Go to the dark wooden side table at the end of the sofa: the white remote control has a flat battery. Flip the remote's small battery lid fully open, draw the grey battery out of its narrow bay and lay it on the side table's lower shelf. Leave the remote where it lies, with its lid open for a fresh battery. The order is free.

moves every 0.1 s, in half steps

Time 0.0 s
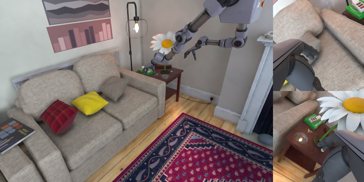C530 R635636654500600500426500567096t515488623i526605624m505606625r484606622l460602603e704577575 L526653600500600500574500433096t515512623i526395624m505394625r484394622l460398603e579554532

hold
Lt507496501i500497499m500499500
Lt537474501i501491496m500491499r500496499
Lt558443487i503475486m500478495r499486495l499495497
Lt551418467i504468477m500461483r497472485l498490493
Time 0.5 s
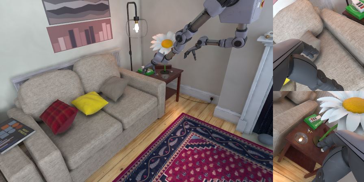C530 R635636654500600500426500567096t515488623i526605624m505606625r484606622l460602603e704577575 L525653600500600500574500433089t551489624i527386621m505384624r483389620l460397603e579554532

Lt511411453i504470475m500464479r497469480l496483486
Lt486438463i502484485l496483484
Li501495495m500491491r499491492l498493493
Lt489491496i500503502m500498498l499497497
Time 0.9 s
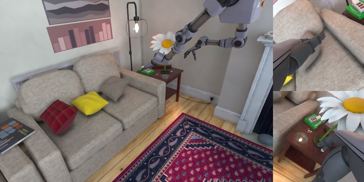C530 R635636654500600500426500567096t515488623i526605624m505606625r484606622l460602603e704577575 L525653600500600500574500433033t564402576i530358599m505348604r480358601l456380588e579554532

Lt498498500i498520512m500511508r500504503l500499499
Lt500501502i496543512m500537517r502523513l502509506
Lt504504502i495550502m500557511r504546512l506529511
Lt503504503i497538493m500552499r504549503l509545505
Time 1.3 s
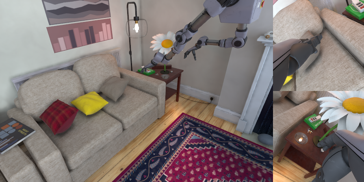C530 R635636654500600500426500567096t515488623i526605624m505606625r484606622l460602603e704577575 L526653600500600500574500433000t562401577i526401613m505384619r483382614l459392597e579554532

Lt503504502r503537494l508537497
Li499506496m500511496l504520494
Li500502499m500504498r501508497
Lr500504498l501504497
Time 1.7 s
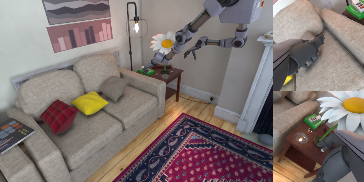C530 R635636654500600500426500567096t515488623i526605624m505606625r484606622l460602603e704577575 L526653600500600500574500433000t564404579i524419605m505414613r486419608l467429594e579554532

Rt507504501i500503499m500501500
Rt537527501i501509496m500509499r500504499
Rt558557487i503525486m500522495r499514495l499505497
Rt551582467i504532477m500539482r497528485l498510493
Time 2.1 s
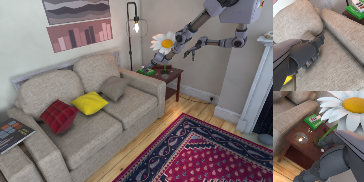C530 R635636654500600500426500567089t551511624i527614621m505616624r483611620l460603603e704577575 L526653600500600500574500433000t565405579i524419605m505416612r486422606l467432591e579554532

Rt511588453i504530475m500535479r497531480l496517486
Rt486562463i502516485m500522484l496517484
Ri501504495m500507493r499509492l498507493
Rt488509496i500498503m500499501l500502498
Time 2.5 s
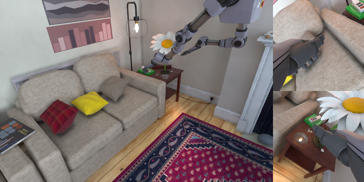C530 R635636654500600500426500567032t564599576i530641600m505651604r480642601l456620588e704577575 L526653600500600500574500433000t565405579i524419605m505416612r486422606l467432591e579554532

Rt495494507i497473521m500477515r501491508l500499501
Rt492479513i494441528m500424516r505448520l505477514
Rt482465512i492419520m500403485r508409497l514436509
Rt469456501i494433505m500422457r507413458l516422477
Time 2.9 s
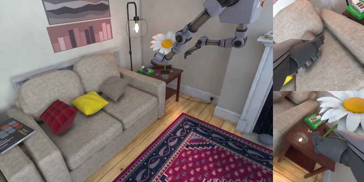C530 R635636654500600500426500567000t552583587i524586629m505578620r485588620l462592604e704577575 L526653600500600500574500433000t565405579i524419605m505416612r486422606l467432591e579554532

Rt471464494r503451447l511446458
Rt480477492m500492481l503480465
Rt491491496i500498499m500498493
Rt493497496i500503501m500500495r500500497l500500495
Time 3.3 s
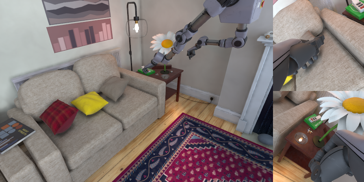C530 R635636654500600500426500567000t527545585i520547625m505543579r489539568l473537563e704577575 L525653600500600500574500433000t565405579i524419605m505416612r486422606l467432591e579554532

R484492494499498504500t496499498l500501496 L491490498500496500500
R459478485498492509500t497498497 L484478494502494500500
R444468481496488511500l500500499 L483470490503492497500
R432462475495488515500 L478462487501490496500
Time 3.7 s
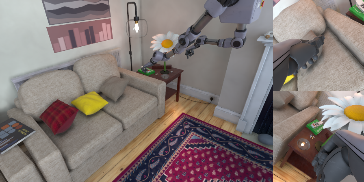C530 R627632651495600499423497563000t522544581i520547624m505544575r489540566l473538560e700578575 L523649599501600502577500436000t565405579i524419605m505416612r486422606l467432591e585560529

R421458472494486518500i500501500 L472456486501488496500
R414452469494484520500 L461438483503482495500
R413450470494484520500i500500501 L449418477506476492500
R412452468493484520500i500498500 L448404480506472492500
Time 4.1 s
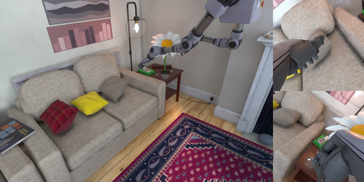C530 R610622644482598494417488555000t521544580i520548624m505544575r489540566l473538560e691580573 L515636595505600505584498446000t565405579i524419605m505416612r486422606l467432591e588564525

R413454470493482520500i500498500 L451402483506472492500
R415452471494484520500i500499500 L459404491506472492500
R414452469494484520500i500501500 L462404497506472492500
R413454470494484520500 L468404504506472490500
